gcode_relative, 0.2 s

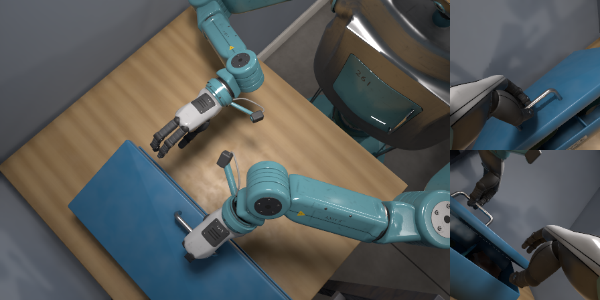R 582 -235 1007, 72 -8 -69, 68 -9 73, 57, tips 14 11 124, 22 83 126, 4 83 125. L 678 -56 1024, 10 -11 -99, -99 2 -11, 0, tips 16 -39 123, 22 -55 125, 5 -54 125. Base. Camera 682 9 1773, -22 -20 -96, -69 72 1

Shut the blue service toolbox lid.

T1 G91 G1 X-6.5 Y-3.3 Z0.0 A0.2 B2.4 C-1.7 S57.3
